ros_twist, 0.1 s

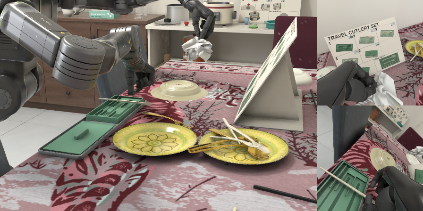R 366 -23 801, -1 0 -100, 35 94 0, 7, tips 18 31 106, 18 63 108, 6 43 74, -10 40 66, -21 39 59. L 579 154 954, -13 -41 -90, -95 30 0, 0, tips 15 -41 125, 24 -50 126, 3 -46 125, -10 -43 56, -22 -42 51. Base. Camera 479 -1302 1197, -3 95 -32, 100 3 -1

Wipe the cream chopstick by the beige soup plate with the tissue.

right_twist: {linear: {x: 0.074, y: -0.023, z: 0.057}, angular: {x: 0.00, y: -0.04, z: 0.10}}
right_gripper: {position: 0.007}
right_thumb: {thumb_x: 0.000, thumb_y: 0.000, thumb_z: 0.000}
right_index: {index_x: 0.000, index_y: 0.000, index_z: 0.000}
right_middle: {middle_x: 0.000, middle_y: 0.000, middle_z: 0.000}
right_ring: {ring_x: 0.000, ring_y: 0.000, ring_z: 0.000}
right_little: {little_x: 0.000, little_y: 0.000, little_z: 0.000}
left_twist: {linear: {x: 0.000, y: 0.000, z: 0.000}, angular: {x: 0.00, y: 0.00, z: 0.00}}
left_gripper: {position: 0.000}
left_thumb: {thumb_x: 0.000, thumb_y: 0.000, thumb_z: 0.000}
left_index: {index_x: 0.000, index_y: 0.000, index_z: 0.000}
left_middle: {middle_x: 0.000, middle_y: 0.000, middle_z: 0.000}
left_ring: {ring_x: 0.000, ring_y: 0.000, ring_z: 0.000}
left_little: {little_x: 0.000, little_y: 0.000, little_z: 0.000}
cmd_vel: {linear: {x: 0.000, y: 0.000}, angular: {z: 0.00}}
